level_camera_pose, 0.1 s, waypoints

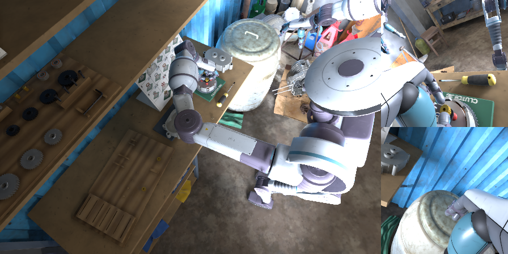R 560 1033 1072, 1 100 0, -68 0 73, 119, tips 21 -14 152, 30 130 154, 6 130 155. L 42 1083 837, -1 100 -1, -99 -1 -11, 8, tips 24 -38 133, 27 -78 136, 9 -54 92. Base. Camera 1185, -5 90 43, 100 5 0
R640758518501600500432500573119t500500500i500500500m500500500 L510771459499600499401499489008t500500500i500500500m500500500 B500500500

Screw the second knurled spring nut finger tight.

L510771459500600501426501433008t500500499i500501500 B500499500
